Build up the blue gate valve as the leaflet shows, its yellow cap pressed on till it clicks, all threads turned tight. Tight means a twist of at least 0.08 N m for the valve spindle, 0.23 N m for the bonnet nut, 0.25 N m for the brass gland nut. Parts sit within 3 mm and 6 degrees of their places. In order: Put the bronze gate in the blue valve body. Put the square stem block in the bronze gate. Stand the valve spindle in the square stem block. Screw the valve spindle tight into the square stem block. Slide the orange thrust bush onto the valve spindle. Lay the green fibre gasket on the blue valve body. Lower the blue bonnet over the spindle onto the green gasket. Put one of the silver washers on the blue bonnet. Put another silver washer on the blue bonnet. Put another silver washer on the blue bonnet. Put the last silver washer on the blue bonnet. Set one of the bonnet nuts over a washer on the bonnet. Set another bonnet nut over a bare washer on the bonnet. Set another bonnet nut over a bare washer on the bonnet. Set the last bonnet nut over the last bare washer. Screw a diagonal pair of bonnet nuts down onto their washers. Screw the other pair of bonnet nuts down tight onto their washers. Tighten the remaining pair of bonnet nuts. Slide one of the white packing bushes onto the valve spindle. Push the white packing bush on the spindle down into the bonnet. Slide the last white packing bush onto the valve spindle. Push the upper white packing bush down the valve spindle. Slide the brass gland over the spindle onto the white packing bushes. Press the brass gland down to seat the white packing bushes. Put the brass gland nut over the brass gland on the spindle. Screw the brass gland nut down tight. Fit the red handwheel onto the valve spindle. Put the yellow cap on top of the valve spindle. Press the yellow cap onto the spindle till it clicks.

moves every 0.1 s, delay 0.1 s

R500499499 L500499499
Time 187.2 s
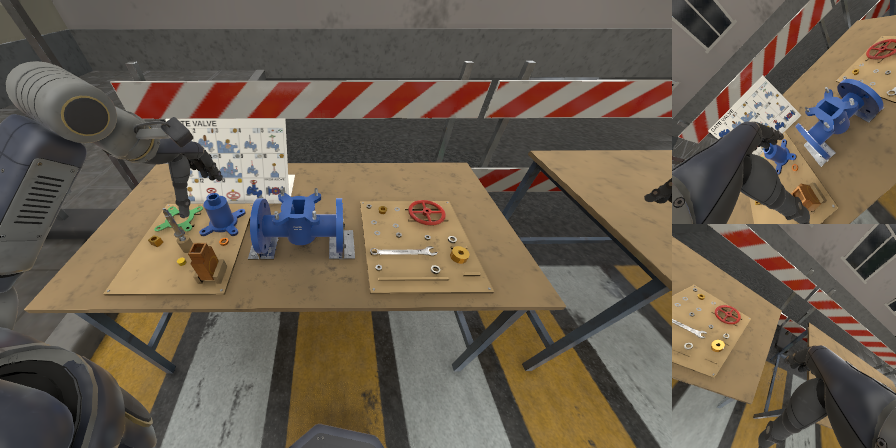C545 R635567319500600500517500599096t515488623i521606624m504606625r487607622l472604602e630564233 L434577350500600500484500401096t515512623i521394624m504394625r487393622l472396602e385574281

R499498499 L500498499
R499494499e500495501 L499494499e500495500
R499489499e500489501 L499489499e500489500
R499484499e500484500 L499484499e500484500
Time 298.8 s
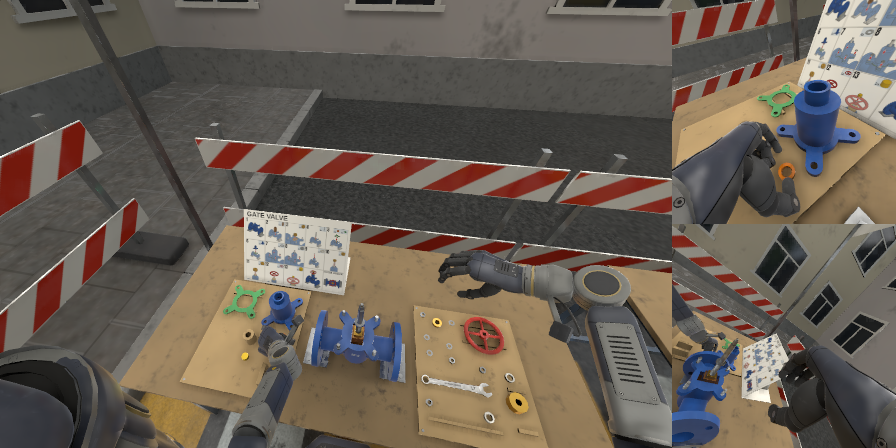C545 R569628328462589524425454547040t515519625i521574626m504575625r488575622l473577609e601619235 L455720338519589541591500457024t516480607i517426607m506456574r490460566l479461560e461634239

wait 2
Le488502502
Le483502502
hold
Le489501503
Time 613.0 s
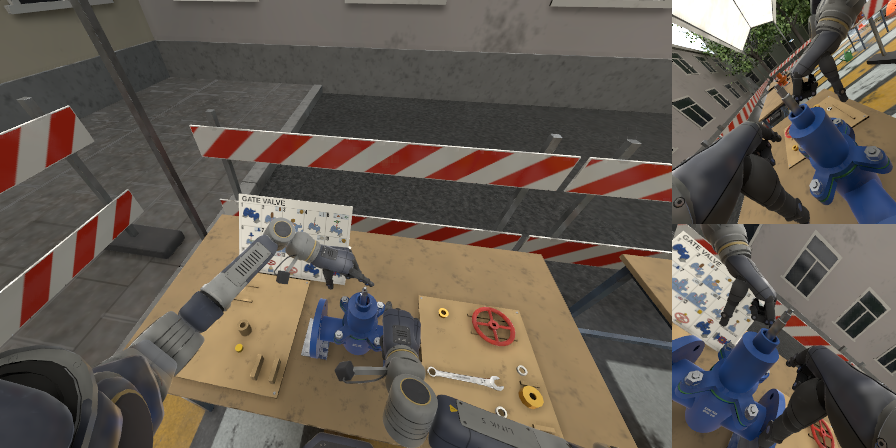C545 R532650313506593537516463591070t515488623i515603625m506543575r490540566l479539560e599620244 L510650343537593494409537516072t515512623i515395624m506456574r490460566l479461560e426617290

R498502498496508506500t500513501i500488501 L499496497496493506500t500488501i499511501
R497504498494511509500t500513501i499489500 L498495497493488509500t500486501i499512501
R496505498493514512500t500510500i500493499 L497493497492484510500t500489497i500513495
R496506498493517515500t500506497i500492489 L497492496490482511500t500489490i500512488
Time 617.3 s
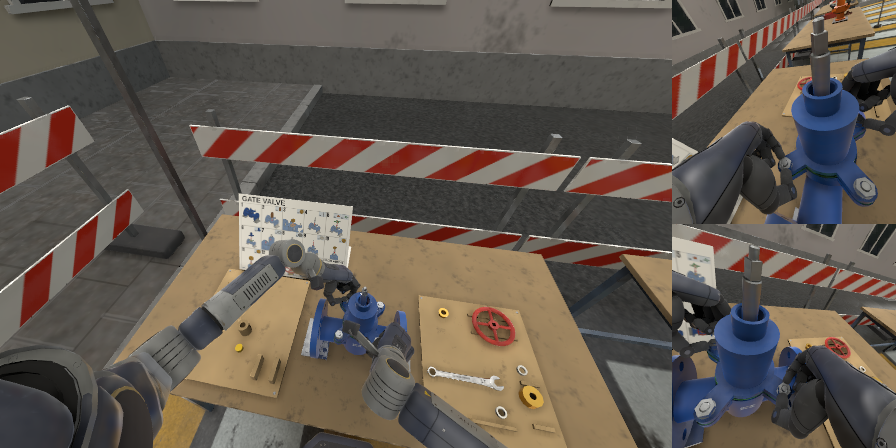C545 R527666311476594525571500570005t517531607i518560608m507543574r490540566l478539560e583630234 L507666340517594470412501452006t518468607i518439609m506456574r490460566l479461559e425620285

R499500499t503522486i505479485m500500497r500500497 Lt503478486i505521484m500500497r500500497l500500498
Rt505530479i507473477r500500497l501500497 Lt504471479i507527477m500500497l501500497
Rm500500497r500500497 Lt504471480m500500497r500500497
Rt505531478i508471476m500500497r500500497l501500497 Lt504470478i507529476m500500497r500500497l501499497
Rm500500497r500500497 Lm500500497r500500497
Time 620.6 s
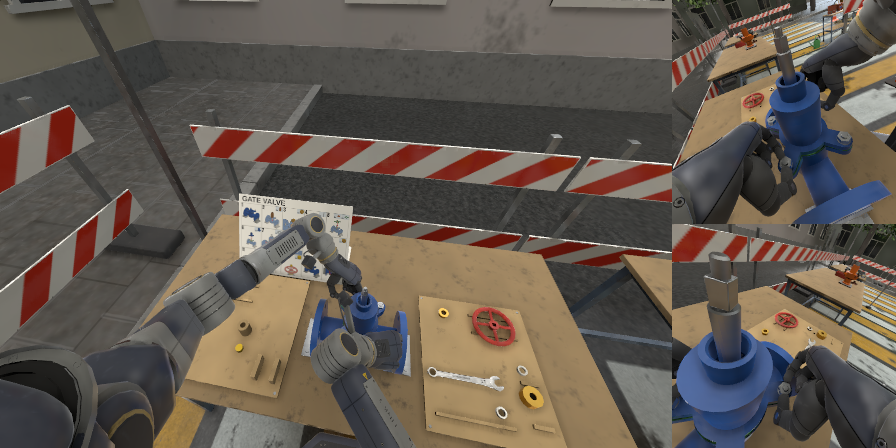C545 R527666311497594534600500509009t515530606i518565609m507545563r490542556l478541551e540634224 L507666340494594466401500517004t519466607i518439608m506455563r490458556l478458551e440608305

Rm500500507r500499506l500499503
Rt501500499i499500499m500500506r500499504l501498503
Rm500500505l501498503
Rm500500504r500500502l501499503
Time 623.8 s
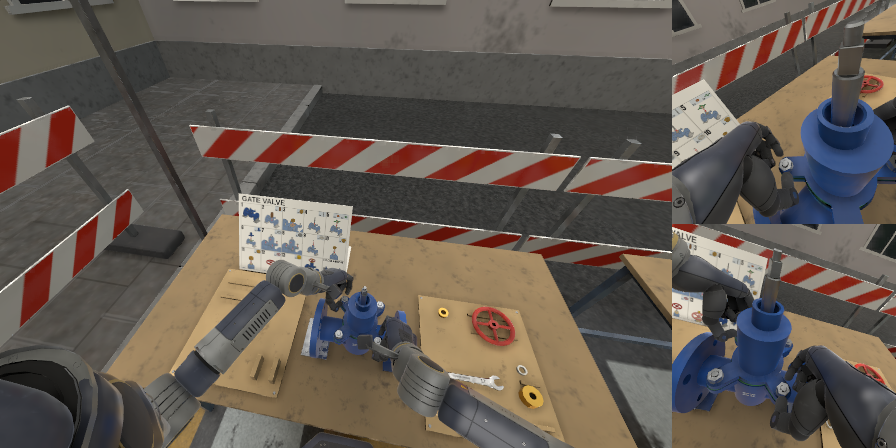C545 R527666311468594513538500592014t517527606i517567608m507544574r490540566l478538559e600620237 L507666340529594482447500415014t518474606i517433607m506457574r490460566l478461559e428629268

hold
hold
hold
hold
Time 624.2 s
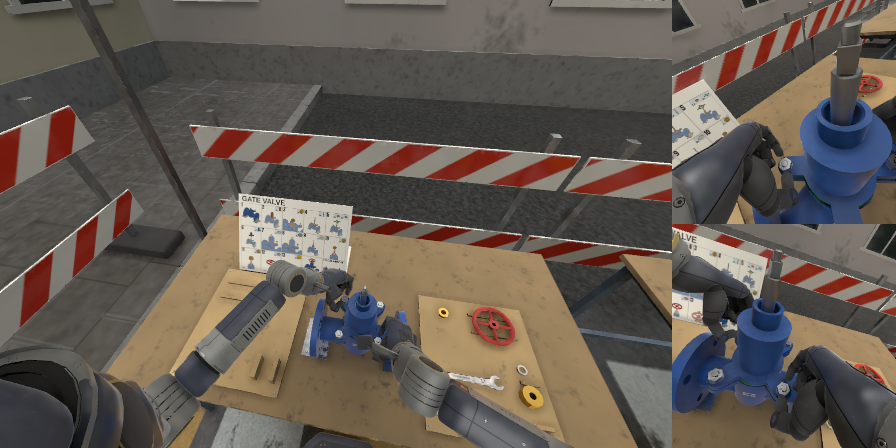C545 R527666311468594513538500592014t517527606i517567608m507544574r490540566l478538559e600620237 L507666340529594482447500415014t518474606i517433607m506457574r490460566l479461560e428629268

hold
R499500500
hold
R499500499
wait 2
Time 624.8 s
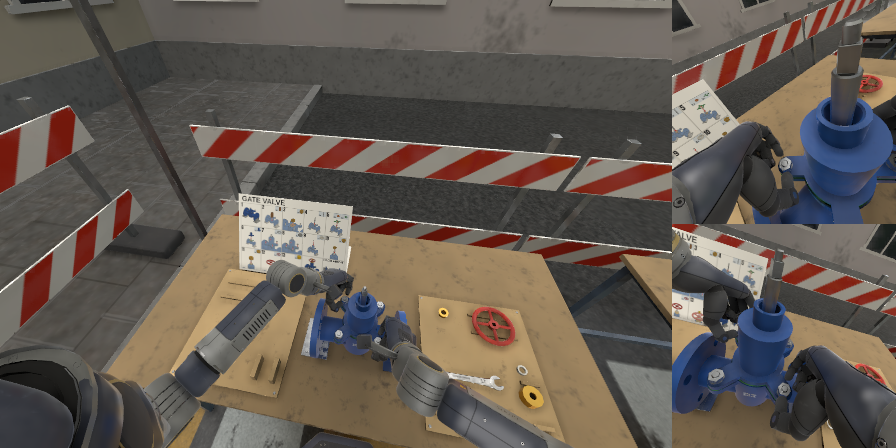C545 R527666311468594513538500592014t517527606i517567608m507544574r490540566l478538559e600620237 L507666340529594482447500415014t518474606i517433607m506457574r490460566l479461560e428629268

Rt501504500i501496500 Lt500496500i501504500
Rt501505500i501495500 Lt500495500i501505500
hold
Ri500495500 Li500505500
Rt500497500i500495500 Lt500498500i500505500
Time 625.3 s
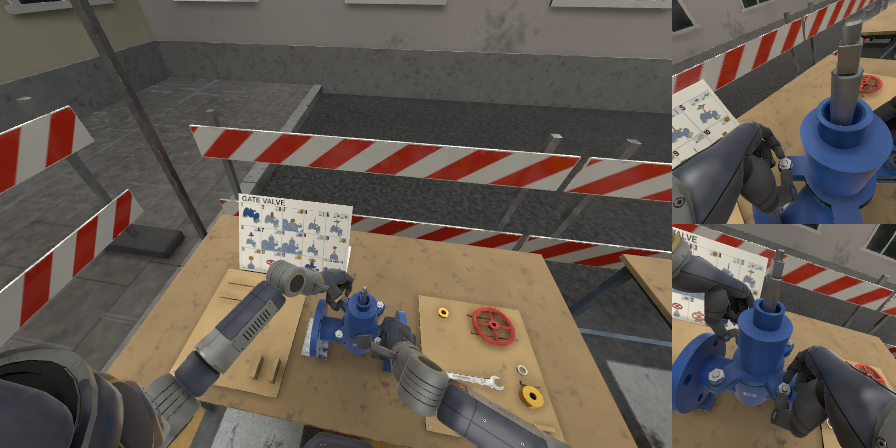C545 R527666311468594513538500592007t517531606i518562608m507544574r490540566l478538559e600620237 L507666340529594482447500415007t518469606i518437608m506457574r490460566l479461560e428629268

R500499499i500495500 Lt500498500i500505500
Rt500504498i501495497 Lt500497498i501505497
Rt502519491i504485489m500500498r500501498l501501498 Lt502484491i504516489m500500498r500500498l500500498
Rt504529483i506476480m500500497r500500497l501501497 Lt504473482i506524480m500500497r500500497
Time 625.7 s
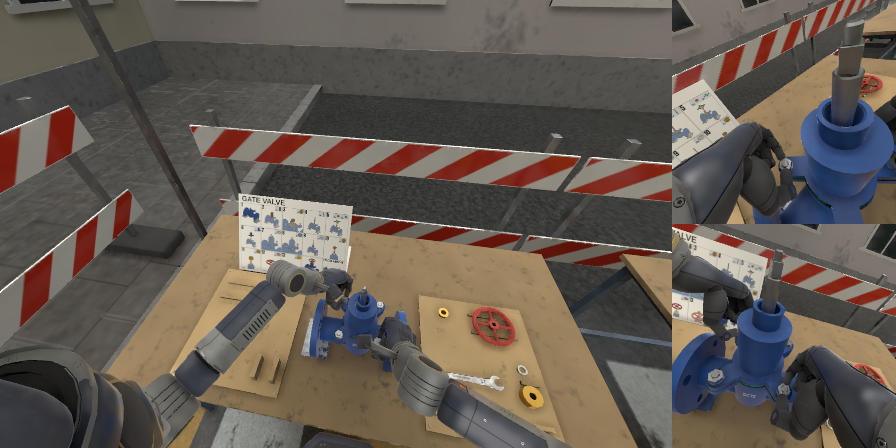C545 R527666311468594513538500592006t517531606i518559608m507544574r490540566l478539559e600620237 L507666340529594482447500415005t518468606i518440608m506457574r490460566l479461560e428629268

Rt504530480i507473477m500500497r500500497 Lt504470479i507527477m500500497l501500497
Rt505531479i508471476m500500497r500500497l501500498 Lt504469478i507529476m500500497r500500497
Rt505531478i508471475m500500497r500500497l501500498 Lm500500497r500500497l501499497
Rm500500497l500500498 Lt504470477i507530475m500500497r500500497
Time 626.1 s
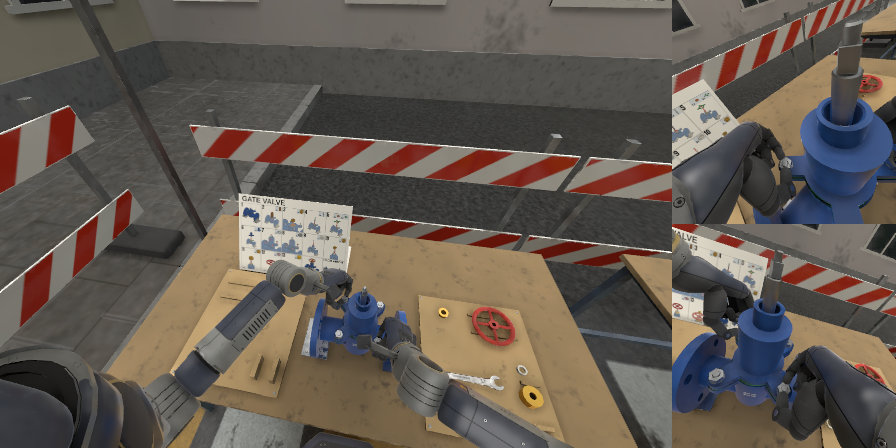C545 R527666311468594513538500593004t517533606i518560609m507544570r490540562l479539556e600620237 L507666340529594482447500415004t518467606i518439608m506457570r490460562l479461556e428629268

Ri508470474m500500497r500500497l500500498 Lm500500497r500500497l500500498
R500500500500501500500 L500500499500501500500m500500497r500500497l500500498
R500500500500509500500m500500497r500501497l500501498 L501500500500509500500
R499500499500518500500 L501501500500519500500m500500497r500499498l500499498
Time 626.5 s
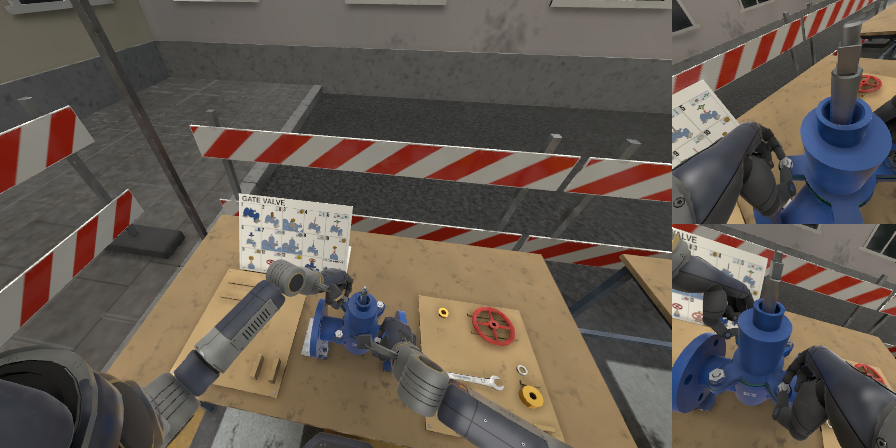C545 R527666311468594514540500592004t517534607i518561609m507544566r490540559l479539553e600620237 L507666340528594481445500417003t518466607i518439608m506457566r490460559l479460553e428629268

R499501499500522500500m500500497l500501498 L501500500500523500500e488483530
R499501499500521500500i508469473m500501498r500501499l500501499 L502500500500521500500
R500500499500513500500 L502500500501513499500m500499499r499499499l500499499
L501500499
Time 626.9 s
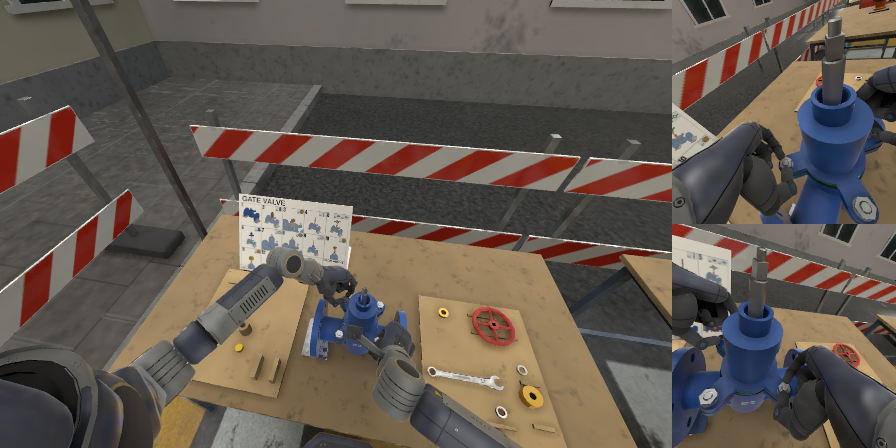C545 R527666311473594522564500576004t517534606i518561609m507545563r490542557l478541551e589627234 L507666340521594473422500437003t520466607i518439608m506457563r491459557l479459552e424623280

Rr499501499 L501500499500501500500
Lm500499500r500498499
hold
hold
R500501500500511500500 L501500499500506500500
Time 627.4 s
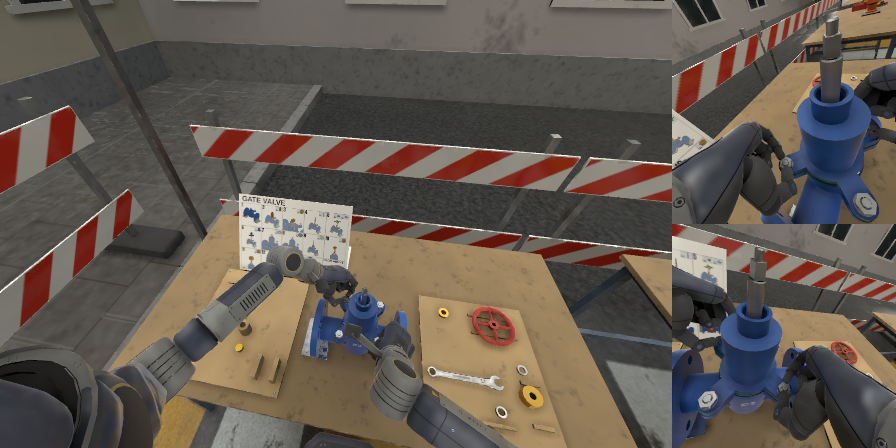C545 R527666311474594523565500576004t517534606i518561609m507545563r490542556l478541551e587628234 L507666340521594473421500438004t520466607i518439608m506455563r490458556l478459551e424622281

R500501500500520500500 L502500499500511500500
R500501500499523500500 L502500499501512500500
R500501500499522500500 L502500499501511500500
R501501500500515500500 L502500499500508500500
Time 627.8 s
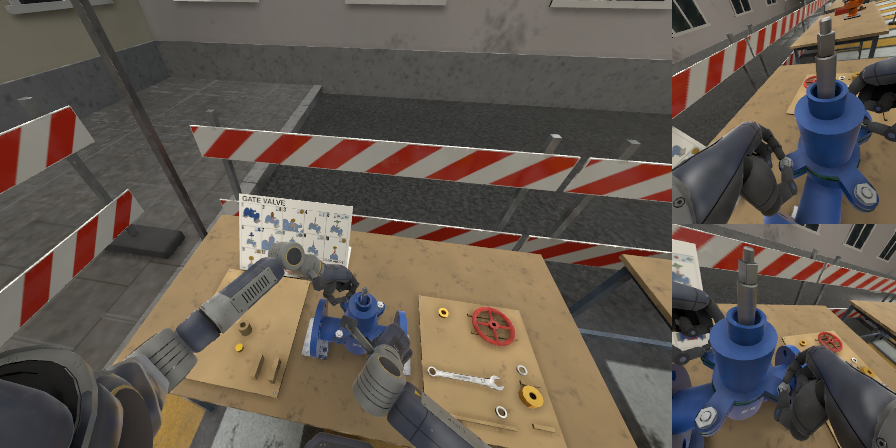C545 R527666311479594528581500559004t515534606i518562609m507545563r490542556l478541551e575633232 L507666341518594471415500448004t520466607i518439608m506455563r490457556l478459551e425620285

hold
hold
hold
hold
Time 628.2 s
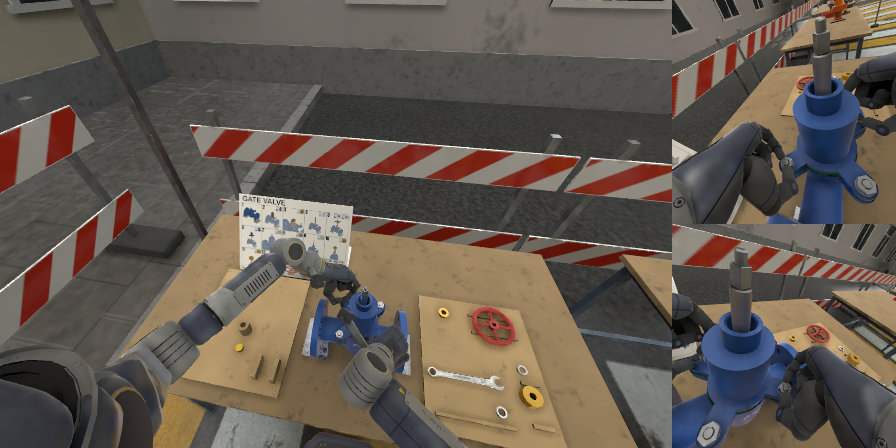C545 R527666311483594530587500549004t514535606i518563609m507545563r490542556l478541551e568634230 L507666341516594470412500453004t521467607i518439608m506455563r490457556l478459551e425619287

R502501499500507500500 L501500498500506500500
R502501499500512500500 L502500498500511500500
R502501499499509499500 L502500498500509500500t500470475
hold
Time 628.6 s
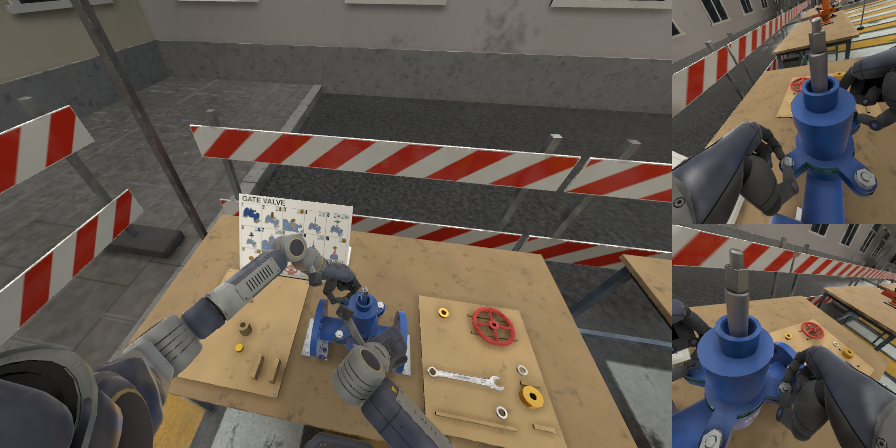C545 R527666311486594531591500540004t513535606i518563609m507545563r490542556l478541551e563635228 L507666340513594468408500461005t522467608i518439608m506455563r490457556l478459551e426618289

R503501499500502500500t510528480i508467472
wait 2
Rt506516491i503480488 Lt498482489i504518489
Rt500501500i500499500 Lt500501500i500501500
Rt500499500i500502500 Lt500501500i500498500
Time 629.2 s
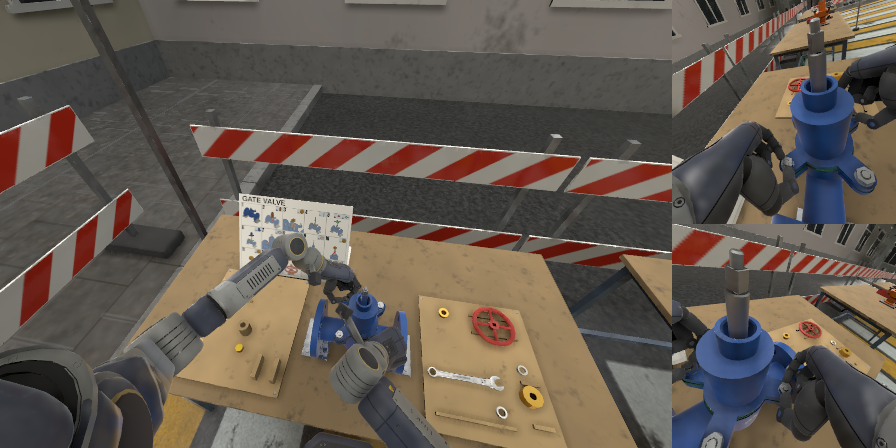C545 R527666311486594531592500539004t513534606i519562609m507545563r490542556l478541551e561635227 L507666340513594468407500462005t522467608i518440608m506455563r490457556l478459551e426617290

Rt500497500i499504500 Lt500503500i500497500
Rt499496500i499505500 Lt500503500i499495500
R501500499t501494500i499505499m500499503r500499502l500499502 L500500499t499507500i499494500m500501503r500501502l500501501
Rt502495501i499502499m500499507r501497503l500499504 Lt497505499i499496499m500501507r500503503l501503503
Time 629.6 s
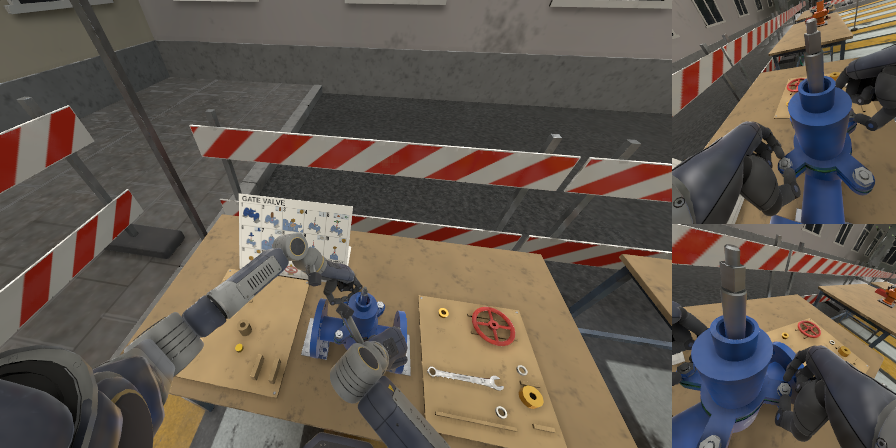C545 R527666311487594531592500538010t512531606i518566609m507545563r490542556l478541551e560635227 L507666340513594468407500463010t522470608i517435608m506455563r490457556l478459551e426617290

Rt504497501m500498507r500499506l500499503 Lt496502499m500502507r500502506l500502505
Ri500499499m499500506r500499504l501499505 Lm500500506r500501504l500501503
Rt502500500m499500505l501499504 Lm500500504l500500502
Rr500500502l501499504 Lm500500503r500500502l501500502
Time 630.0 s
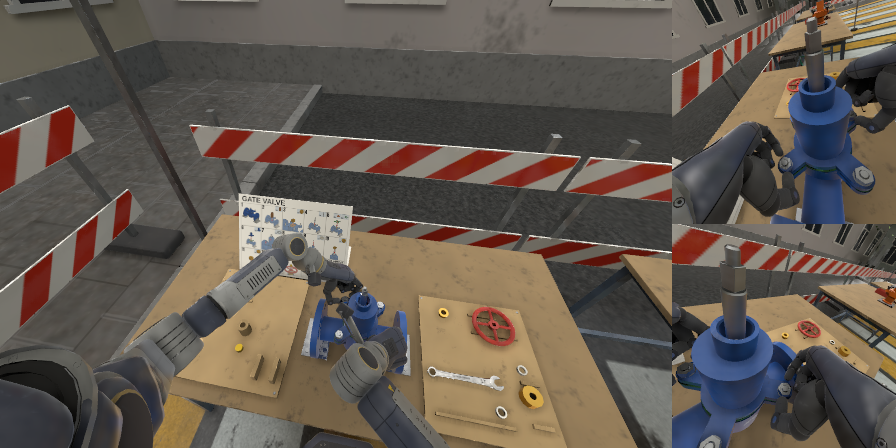C545 R527666311487594531592500538014t516527607i517567608m506543571r490540562l478539557e560635227 L507666340513594468407500463014t518474607i517432608m506457571r490459561l478461555e426617290

Rt501500500m500500502r500500502 Lt499500500m500500502
Rr500500502 Lr500500502
Rr500500502 Lr500500502l500500502
Rr500500502 Li500501500r500500502
Lr500500502l500500502
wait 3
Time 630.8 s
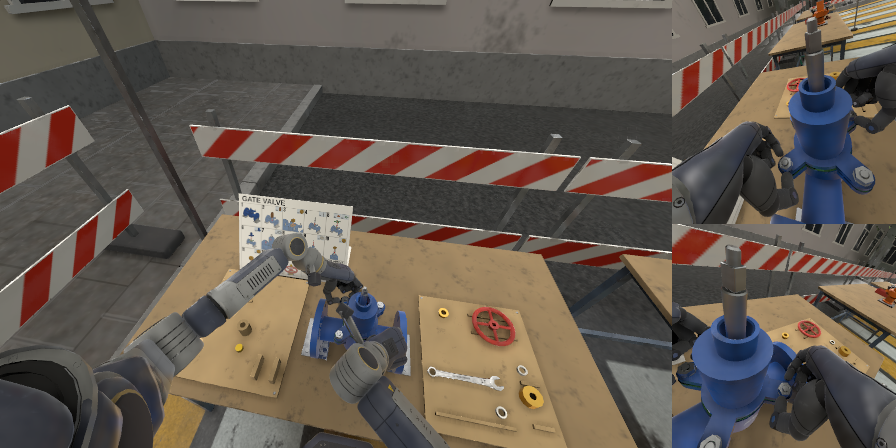C545 R527666311487594531592500538014t517527607i518567608m506543574r490540566l479539559e560635227 L507666340513594468407500463014t517474607i517433608m506457574r490460566l478461560e426617290

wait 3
R502499500501482500500e539495509 L499500498500484500500e492508484
R502499500501465500500 L498500498500468500500
R502500497499472500500 L500498498500473500500
R501500497499488501500 L502498498500489500500
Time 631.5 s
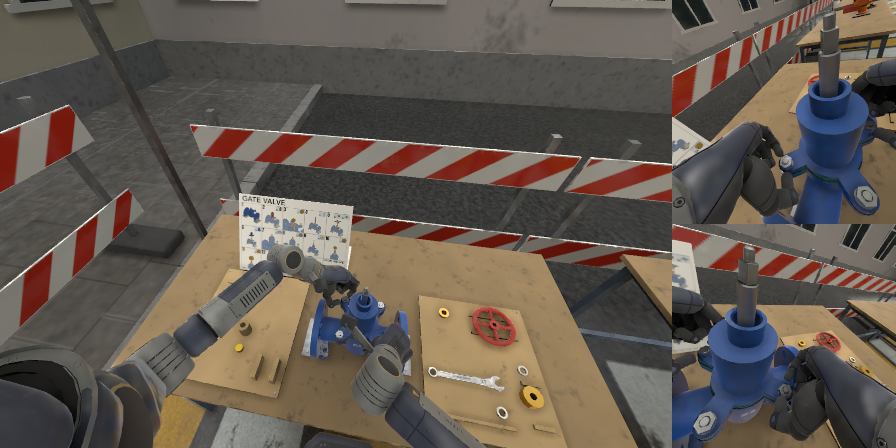C545 R528666311480594528579499561014t517527607i518567608m506543574r490540566l479539559e577632231 L507667340520594472419500442014t517474607i517433608m506457574r490460566l478461560e424621282

R500500499
hold
hold
hold
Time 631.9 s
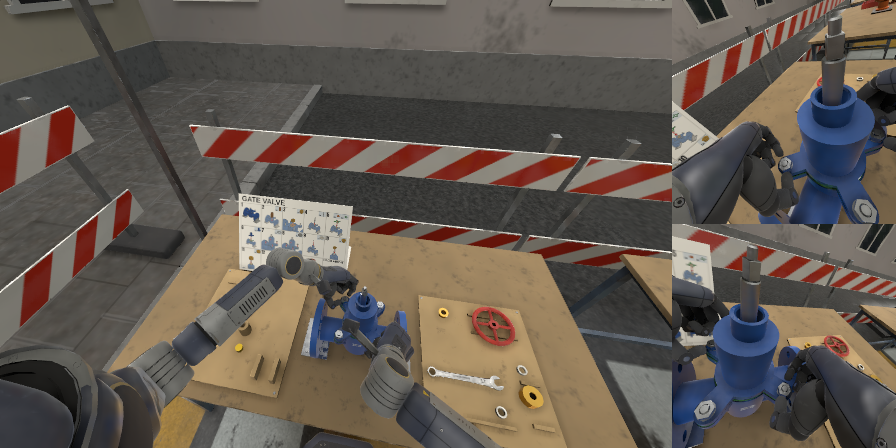C545 R527666311476594524573501569014t517527607i518567608m506543574r490540566l479539559e582630232 L507666340523594474425500434014t517474607i517433608m506457574r490460566l478461560e424623279

hold
hold
hold
Rt500505500i500495500 Lt500495500i500505500
hold
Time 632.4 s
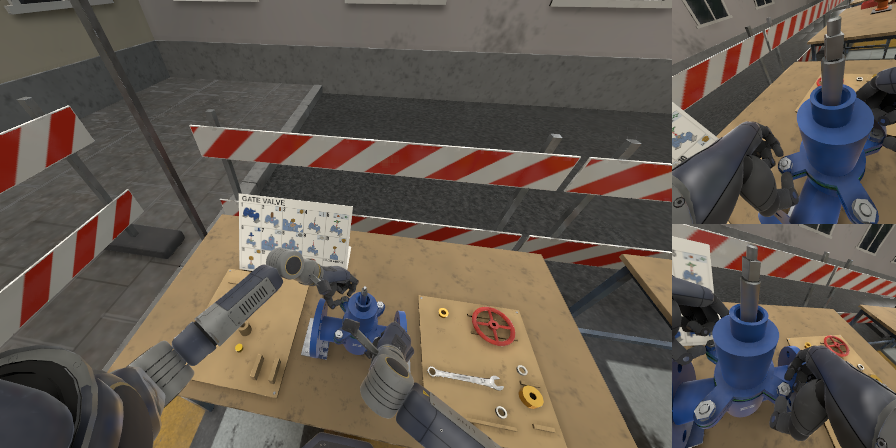C545 R527666311476594525573501569014t517527607i518567608m506543574r490540566l479539559e582630233 L507666340522594474424500434014t517474607i517433608m506457574r490460566l478461560e424623279

Ri500495500 Li500505500
R500499499i500495500 L500499499t500498500i500505500
Rt500502500i500495500 Lt500498500i500505500
Ri501495500 Lt500499499i500502499
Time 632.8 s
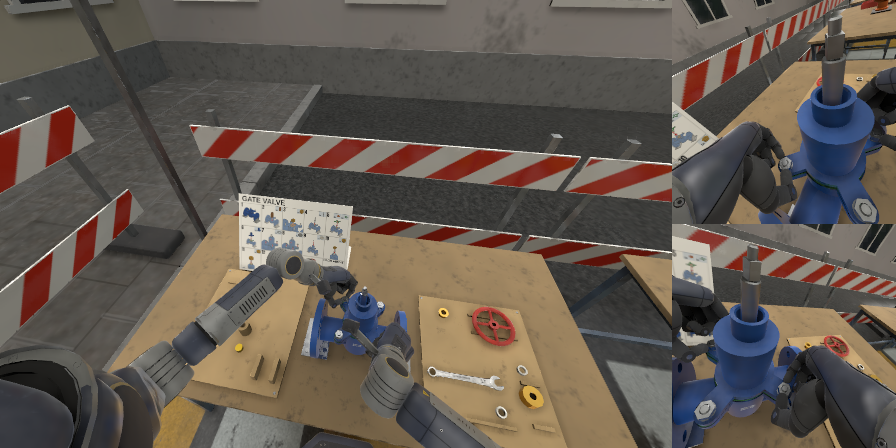C545 R527666311476594525573501569006t517531607i518561608m506543574r490540566l479539559e582630232 L507666340522594474424500434006t517469607i518439608m506457574r490460566l478461560e424623279

Rt501506496i502492495r500500499 Lt502488493i503513492m500500499r500500499l500500499
Rt502519488i504482487m500500497r500500497l500500498 Lt503477485i505522483m500500497r500500497l501500497
Rt504528480i506474478l501500497 Lt504471479i506527477
Rt504530479i506473477m500500497r500500497 Li506527477m500500497r500500497l501499497
Rt505531477i507471475m500500497r500500497l501501497 Lt504470478i506529476m500500497r500500497l501499497
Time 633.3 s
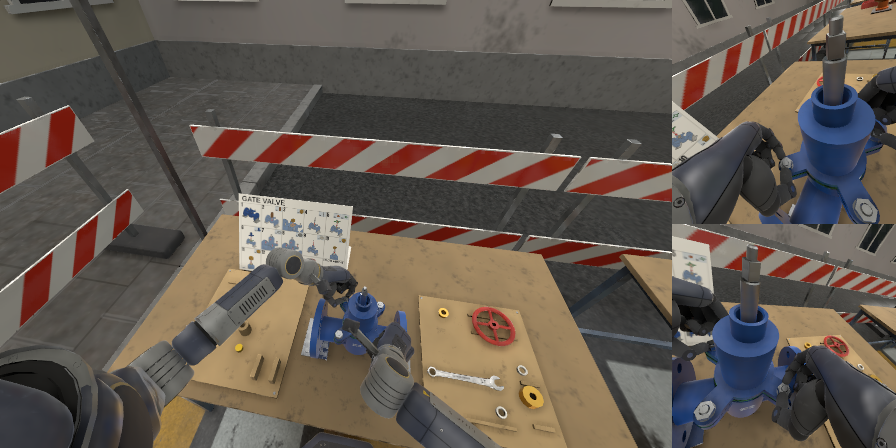C545 R527666311476594524573501569004t517532606i519560608m506543571r490540563l479539557e582630232 L507666340522594474424500434004t518467606i519439608m506457571r490460563l479461557e424623279

Rm500500497r500500497 Lm500500497
Rt504527481i506472478m500500497r500500497l500500498 Li507530475m500500497r500500497l500500498
Rt503523485i505475482m500500497r500501497l500500498
R500500500500503499500t503519488i505478485m500500497l500500498 L501500499501502500500m500500497r500499497l500500498
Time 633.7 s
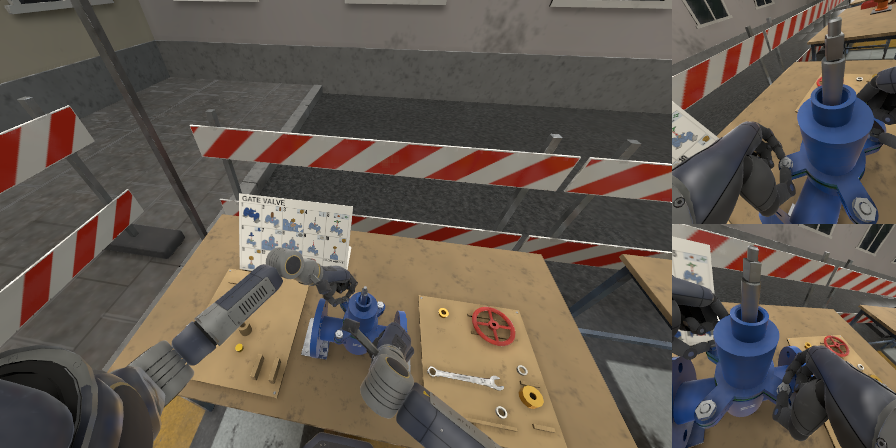C545 R527666311476594525573501569003t517534607i518561609m506543568r490540560l479539554e582630233 L507666340522594474424500435003t518466607i518439608m506456567r490460560l479460554e424623279

R500500500500511499500t503522486i505476483m500500497r500501497l500501498 L501500500500511500500
R500500499500518500500t504525483i506474480m500500497l500501498 L502500500500520500500
R500501499500521500500t506527480i507472476m500501498r500501498 L502500500500523500500m500499498r499499498l500499499
R500501499500519500500t507530477i508470473l500501499 L502500499500520500500
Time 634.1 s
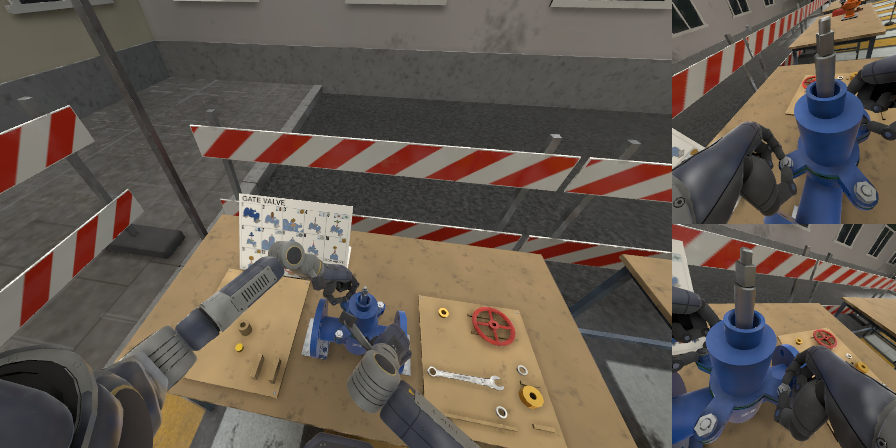C545 R527666311481594529584500554004t515533607i518561609m506544564r490541557l479540552e574633231 L507666340517594470413500451003t520466607i518439608m506456565r490459557l479460552e424620285

R501501498500511500500i508469472m500501499r499502499 L502500498501511500500
Lt501471476m500499499r500499499l500499499
R502501498500502500500t510529478l500501500 L501500497500501500500
hold
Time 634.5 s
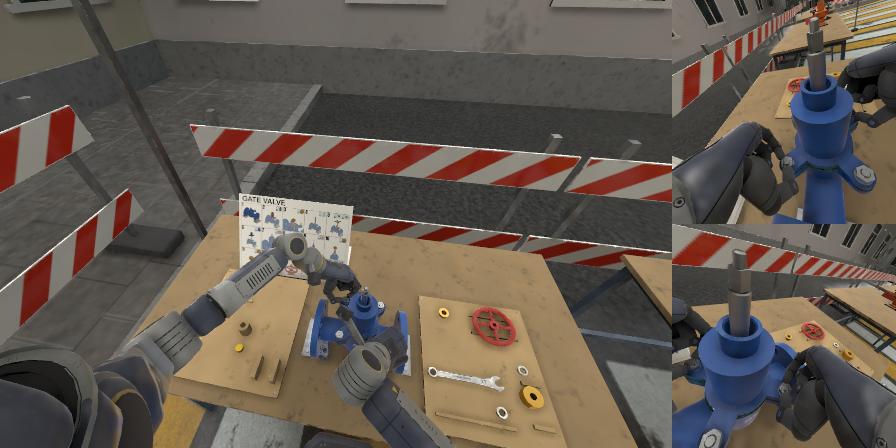C545 R527666311485594531590500543004t513534606i518562610m506545563r490543556l478541551e563635228 L507666340513594468407500463005t522466607i518439608m506455563r490458556l478459551e426617290

hold
Rt507521487i505476483 Lt499478486i505522485
Rt502505498i501493497 Lt499494497i501506497
Rt500499500i500501500 Lt500501500i500499500
Rt500497500i500503500 Lt500502500i499497500
Rt500496500i500505500 Lt501504500i500496500
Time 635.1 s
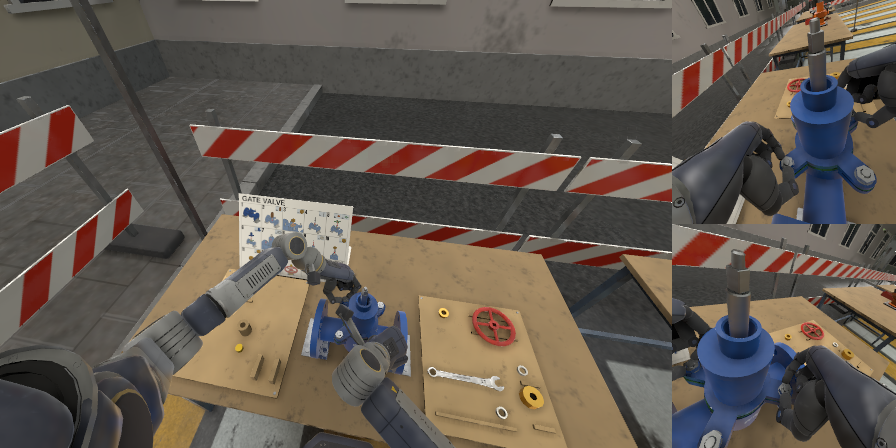C545 R527666311486594531591500542004t513534606i519562610m506545562r490543556l478542551e563635228 L507666340513594468407500464005t521467607i518439608m506455563r490457556l478458551e426617290

Rt500495501i499506500m500500501r500499501l500499501 Lt500506500i499494500m500500501r500501501l500500501
Rt502495500i499504499m500499506r500498504l500500503 Lt498505499m500501505r500501504l500501504
Rt503497500i499501498r500499504l500499504 Lt497503499i500498499m500502507l501503504
Rt503499500m500500506r500499507l501498506 L500499500t497501499m500502508r500501506l500501504
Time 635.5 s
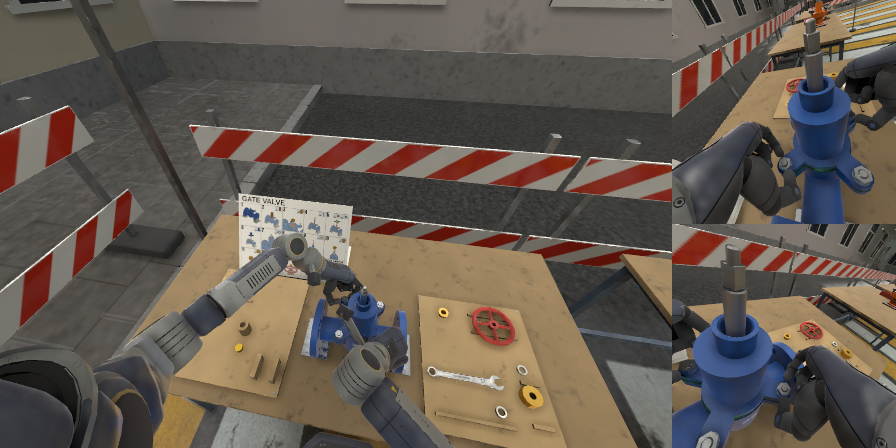C545 R527666311486594531591500541013t513528606i518568609m506544564r490542557l478542552e562635228 L507666340513594468407500464014t521473607i517433608m506455564r490458557l478459552e426617290

Rm500500506l501498504 Lt498500500m500500506l500500502
Rt502500500m500500505r500499505 Lt498500500m500500504r500500504l500500502
Rt501500500r500500502l500500502 Lr500500502
Rm500500502r500500502 Lm500500501r500500502l501500502
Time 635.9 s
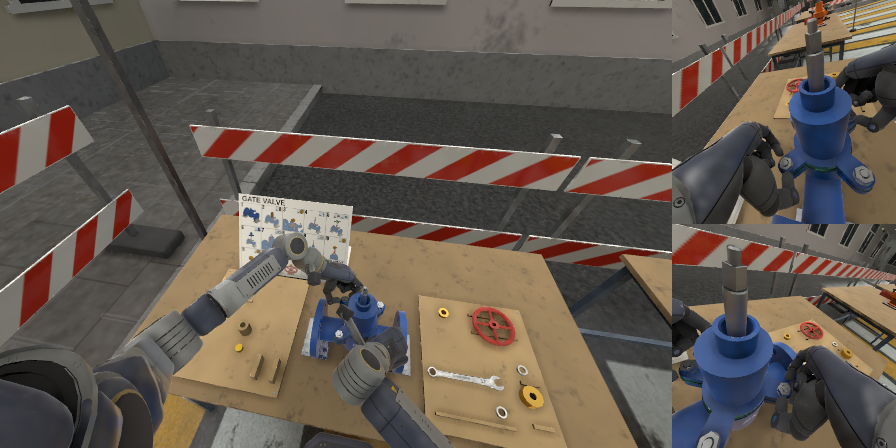C545 R527666311486594531591500541013t516527606i517567608m506544573r490540564l478540558e562635228 L507666340513594468407500464014t518474606i517433607m506456573r490459563l478460556e426617290

Rm500500501l501500501 Lm500500501r500500502
Ll500500502
Lr500501501
hold
Ll501500501
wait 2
R501497499 L500497499
R501494499 L500494499
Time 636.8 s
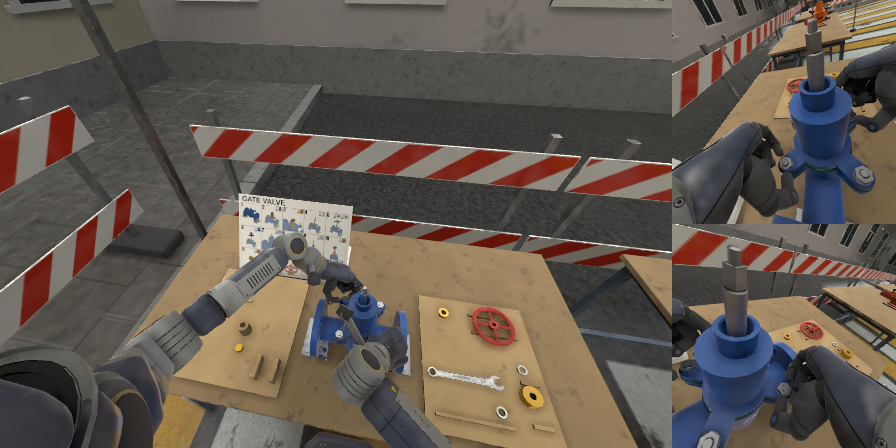C545 R527666311486594531591500541013t517527606i517567608m506544574r490540566l479540559e562635228 L507666340513594468407500464014t517473606i517433607m506457574r490460566l479461560e426617290

R500490499 L500489499
R500487499 L500486499e496494505
R501487499 L500487499
R500489499 L500490499
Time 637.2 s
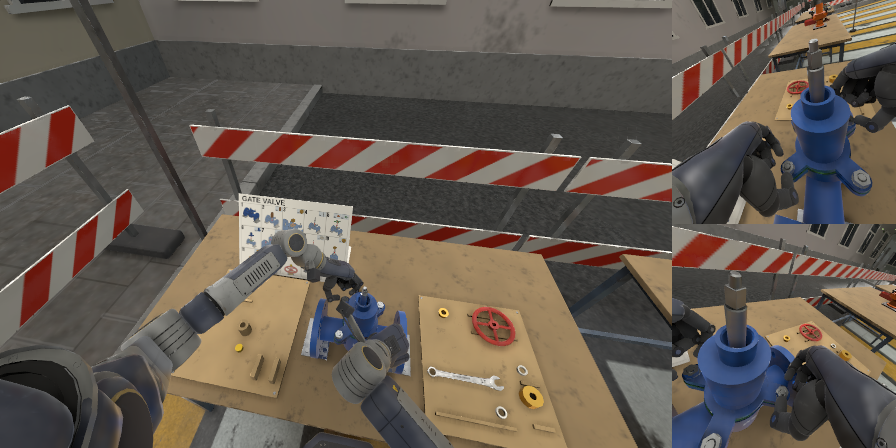C545 R527662311486594531591500541013t517527606i517567608m506544574r490540566l479540559e560635227 L507662340513594468407500464014t517473606i517433607m506457574r490460566l479461560e425616291

R500494499 L501494499
hold
hold
hold
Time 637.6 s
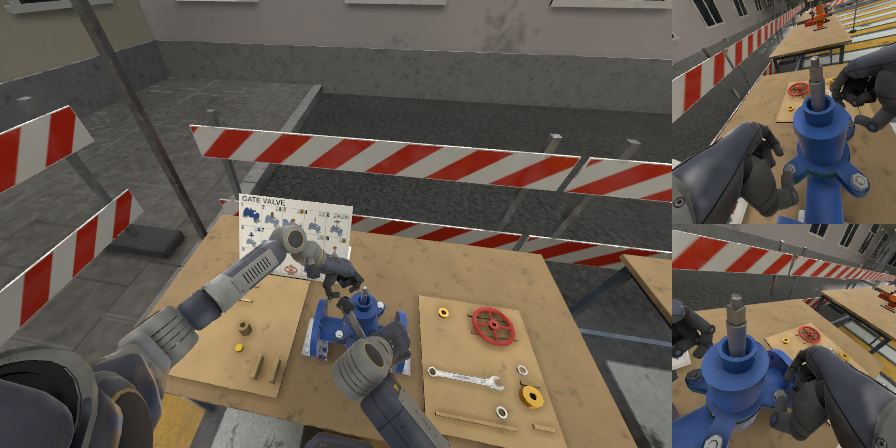C545 R527659311486594531591500541013t517527606i517567608m506544574r490540566l479540559e558635227 L507659340513594468407500464014t517474606i517433607m506457574r490460566l479461560e424615292

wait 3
Rt501497504i499504506
Rt501487514i498515515
Rt501474517i498529516
Rt499467511i499531508
Rt499474503
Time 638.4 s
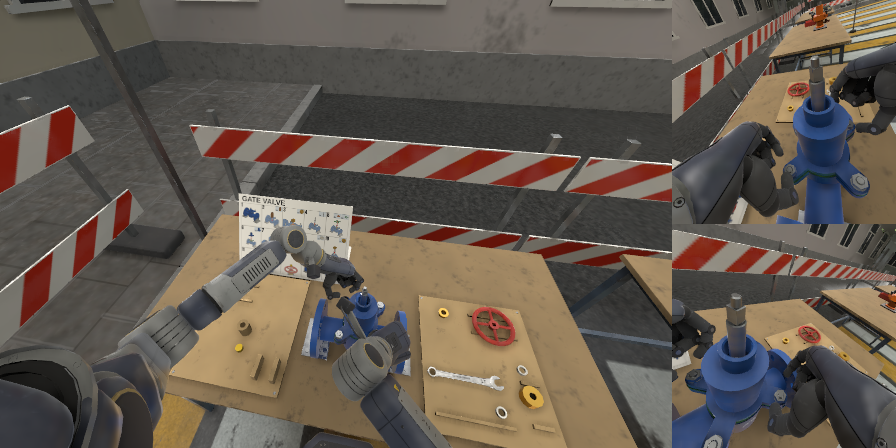C545 R527659311486594531591500541027t518519616i515578620m506544574r490540566l479540559e558635227 L507660340513594468407500464014t517474606i517433607m506457574r490460566l479461560e424615292

Rt497486499i500509498
hold
Ri500501500
hold
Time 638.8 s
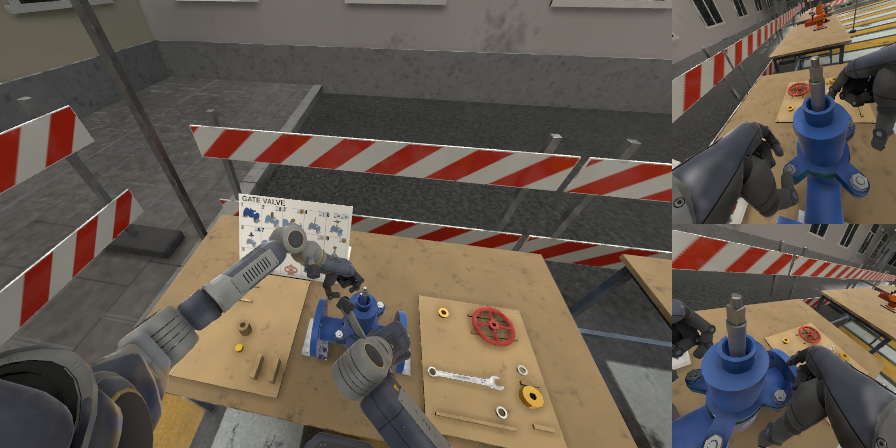C545 R527659311486594531591500541071t516489623i515605624m506544574r490540566l479540559e558635227 L507660340513594468407500464014t517474606i517433607m506457574r490460566l479461560e424615292

hold
hold
Li500500501
Lt501502504i499496506
Lt500512514i497485515
